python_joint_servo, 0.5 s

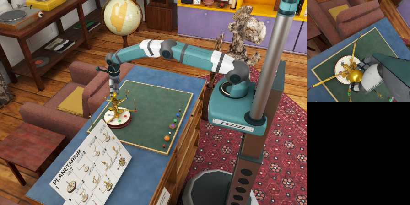R joints 0 73 42 64 80, 743 42 223, -10 59 -80, 15 -79 -60, 37, tips 16 20 124, 24 72 125, 6 72 124. Torso joints 863. Base. Camera 12 1090 1241, 30 -69 -66, -93 -37 -4
arm.servo_j([-0.008, 1.271, 0.742, 1.120, 1.397])
arm.gripper.move(0.037)
arm.move_thumb(0.016, 0.020, 0.124)
arm.move_index(0.024, 0.072, 0.125)
arm.move_middle(0.006, 0.072, 0.124)
torso.move(0.863)
base.move(0.000, 0.000, 0.000)

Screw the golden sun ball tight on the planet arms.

arm.servo_j([-0.057, 1.148, 0.985, 1.005, 2.600])
arm.gripper.move(0.022)
arm.move_thumb(0.019, 0.041, 0.120)
arm.move_index(0.023, 0.062, 0.123)
arm.move_middle(0.006, 0.063, 0.122)
